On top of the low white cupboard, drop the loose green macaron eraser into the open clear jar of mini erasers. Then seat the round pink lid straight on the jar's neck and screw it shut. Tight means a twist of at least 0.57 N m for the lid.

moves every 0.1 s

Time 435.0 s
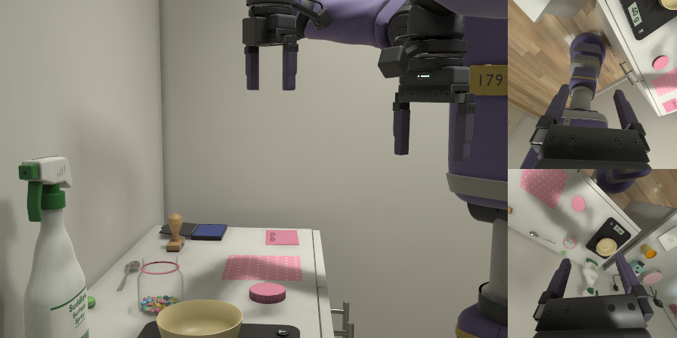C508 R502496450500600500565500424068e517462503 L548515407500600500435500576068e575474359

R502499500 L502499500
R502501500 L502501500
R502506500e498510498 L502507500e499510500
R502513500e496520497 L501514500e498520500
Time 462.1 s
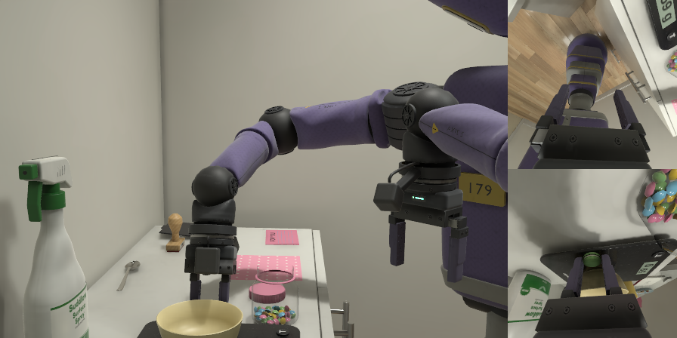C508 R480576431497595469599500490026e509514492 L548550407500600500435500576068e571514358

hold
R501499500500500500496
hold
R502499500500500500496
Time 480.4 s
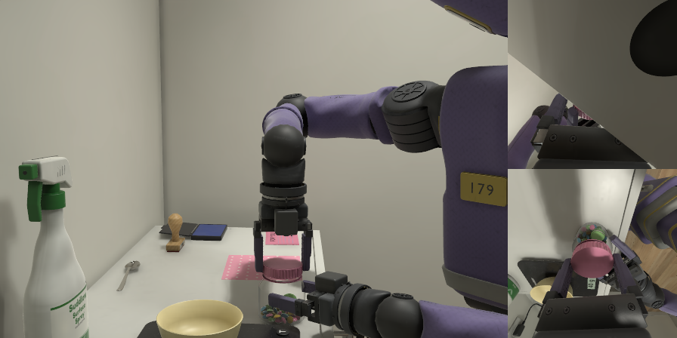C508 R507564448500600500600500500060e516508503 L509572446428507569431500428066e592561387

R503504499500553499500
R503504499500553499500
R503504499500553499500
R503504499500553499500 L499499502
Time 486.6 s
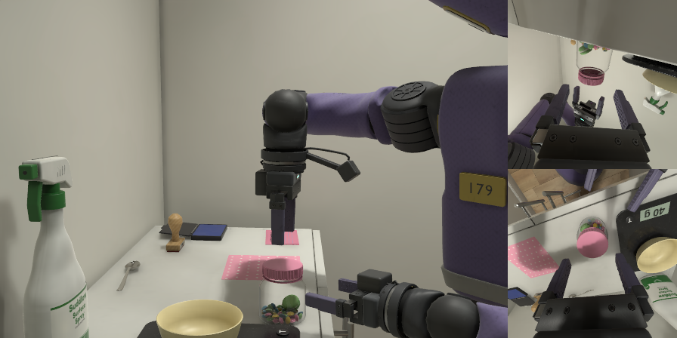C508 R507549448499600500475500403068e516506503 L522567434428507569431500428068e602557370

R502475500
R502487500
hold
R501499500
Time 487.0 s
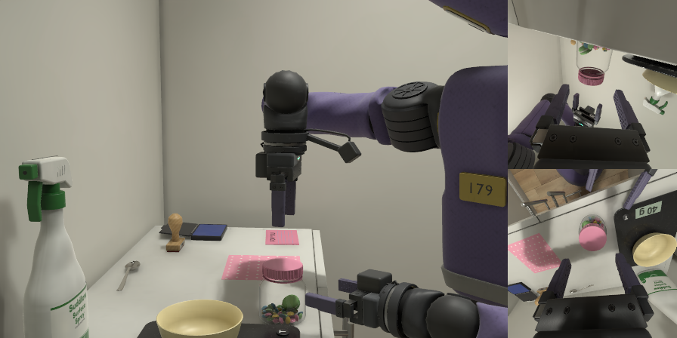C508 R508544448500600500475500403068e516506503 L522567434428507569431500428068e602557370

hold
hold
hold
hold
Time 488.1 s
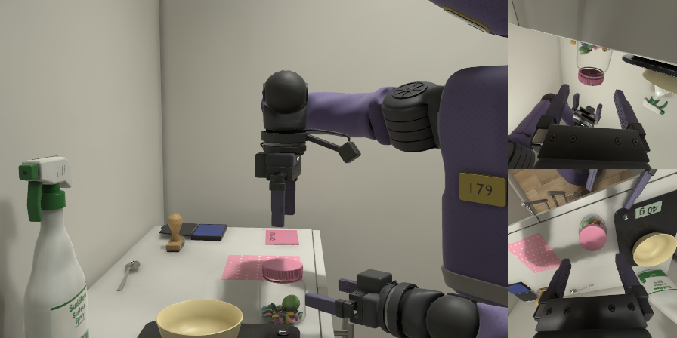C508 R507544448500600500475500403068e516506502 L522567434428507569431500428068e602557370

done
